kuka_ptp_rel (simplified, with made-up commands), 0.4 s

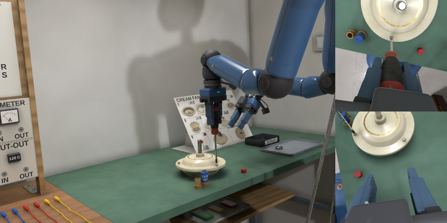R joints 22 -3 98 42 -89 -81, 468 -214 166, 33 58 -74, 87 -50 0, 50. L joints -30 17 93 0 -110 13, 471 -10 216, 0 0 -100, -29 -96 0, 30. Torso joints 838. Base. Camera -78 1168 438, 53 -84 -14, -85 -53 -6

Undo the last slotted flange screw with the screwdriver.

L: PTP_REL {A1 0.00, A2 -0.13, A3 -0.01, A4 0.11, A5 0.15, A6 -44.02}
L: GRIP(0.0)
